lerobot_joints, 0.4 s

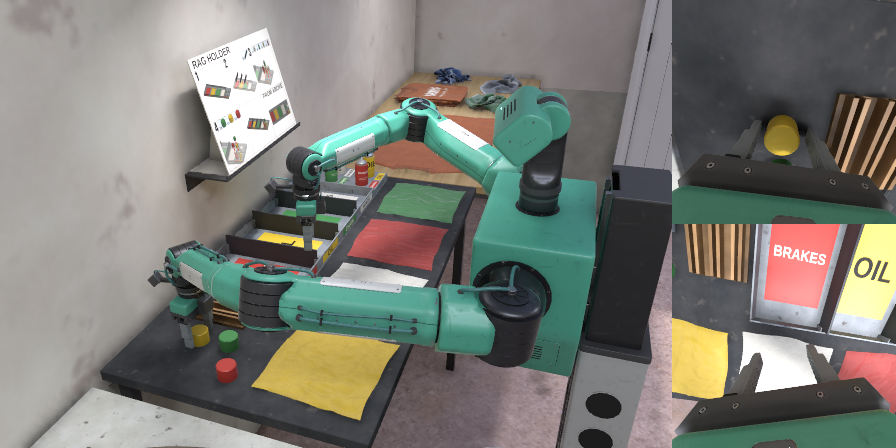R joints 107 33 -103 96 -76 85 -139, 603 -138 154, 0 1 -100, 34 -94 -1, 64. L joints 94 15 -113 53 107 -76 30, 773 148 19, 0 0 -100, -8 -100 0, 64. Torso joints 554. Base. Camera 26 1100 922, 33 -82 -47, -93 -36 -3
{"right_j1.pos": 107.0, "right_j2.pos": 33.2, "right_j3.pos": -102.7, "right_j4.pos": 96.4, "right_j5.pos": -76.4, "right_j6.pos": 84.8, "right_j7.pos": -139.1, "right_grip.pos": 58, "left_j1.pos": 94.5, "left_j2.pos": 15.1, "left_j3.pos": -112.8, "left_j4.pos": 52.5, "left_j5.pos": 106.9, "left_j6.pos": -75.6, "left_j7.pos": 29.6, "left_grip.pos": 58, "t1.pos": 554.0, "forward.pos": 0.0, "left.pos": 0.0, "turn_left.pos": 0.0}

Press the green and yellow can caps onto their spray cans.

{"right_j1.pos": 107.0, "right_j2.pos": 33.3, "right_j3.pos": -102.7, "right_j4.pos": 96.4, "right_j5.pos": -76.4, "right_j6.pos": 84.9, "right_j7.pos": -139.1, "right_grip.pos": 58, "left_j1.pos": 94.4, "left_j2.pos": 15.1, "left_j3.pos": -112.8, "left_j4.pos": 52.4, "left_j5.pos": 106.9, "left_j6.pos": -75.7, "left_j7.pos": 29.5, "left_grip.pos": 51, "t1.pos": 554.0, "forward.pos": 0.0, "left.pos": 0.0, "turn_left.pos": 0.0}
